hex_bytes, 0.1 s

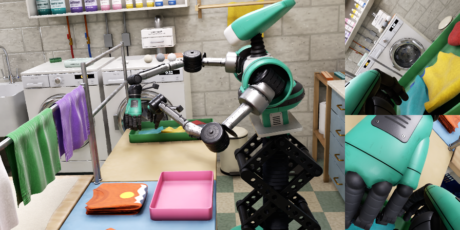R -206 595 1833, -2 95 32, -7 32 -95, 21, tips 15 29 124, 21 65 125, 4 65 125, -13 65 122, -28 67 109. L -120 590 1827, -23 92 33, -8 32 -94, 25, tips 15 -27 125, 21 -66 125, 4 -67 125, -12 -67 122, -27 -69 109. Base. Camera 675, -2 29 96, 100 8 0

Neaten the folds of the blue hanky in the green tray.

7FC86B7727C08077FCC7C8008008008008008008008008008008008008008008007F986B77D7AE81B80ABC5800800800800800800800800800800800800800800800800800800
